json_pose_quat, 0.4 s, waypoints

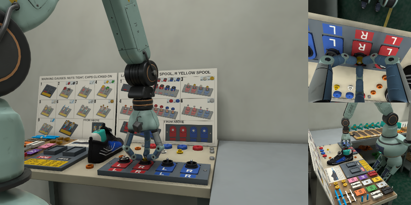R 384 -94 30, 0 0 -100, 34 94 0, 16, tips 0 -16 132, 14 8 133, -14 8 132. Base. Camera -264 -337 265, 95 31 -10, 30 -95 -4
{"arm": {"position": [0.384, -0.094, 0.030], "rotation": [0.001, 0.172, 0.985, -0.001], "gripper": 0.016, "thumb": [0.000, -0.016, 0.132], "index": [0.014, 0.008, 0.133], "middle": [-0.014, 0.008, 0.132]}, "base": [0.000, 0.000, 0.000]}

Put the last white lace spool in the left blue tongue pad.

{"arm": {"position": [0.529, -0.103, 0.040], "gripper": 0.017}}
